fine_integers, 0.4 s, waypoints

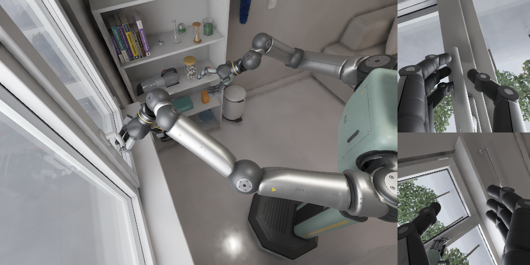R 707 -129 1304, 79 25 -57, -56 -8 -82, 73, tips 0 -46 145, 23 44 147, 0 44 147, -23 44 147. L 853 320 1346, 51 53 -68, -52 82 25, 25, tips 0 15 143, 23 -28 148, 0 -28 147, -23 -13 144. Camera 433 543 1955, 25 -51 -82, -92 -38 -5
70680,-12858,130428,-17518,14118,-6559,7303,0,-4643,14499,2303,4385,14681,0,4430,14673,-2303,4412,14665,85329,32045,134625,-5405,23316,5701,2542,0,1471,14277,2303,-2804,14796,0,-2841,14746,-2303,-1329,14377

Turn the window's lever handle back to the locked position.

70666,-12799,130412,-17464,14047,-6619,7288,0,-4598,14499,2303,4418,14682,0,4459,14666,-2303,4444,14666,82600,29895,134786,-5420,23355,5924,6176,0,3964,14502,2303,-4062,14634,0,-4274,14640,-2303,-3815,14648
